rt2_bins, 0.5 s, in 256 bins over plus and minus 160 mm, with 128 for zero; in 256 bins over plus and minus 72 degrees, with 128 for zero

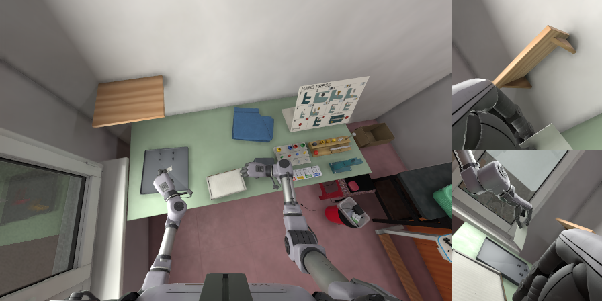R 392 -98 149, 4 54 -84, 6 84 54, 0, tips 21 44 80, 20 48 125, 5 43 74, -11 40 66, -27 37 60. L 394 318 193, 56 38 -74, -61 -42 -67, 0, tips 14 -41 123, 21 -54 125, 5 -54 124, -12 -42 58, -28 -39 53. Base. Head 0 69. Camera 216 0 985, 36 0 -93, 0 -100 0

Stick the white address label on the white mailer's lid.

0 128 128 128 128 128 128 255 128 128 128 128 128 128 128 128 128 128 128 128 128 128 128 128 121 137 114 149 107 255 128 128 128 128 128 128 128 128 128 128 128 128 128 128 128 128 128 128 128 128
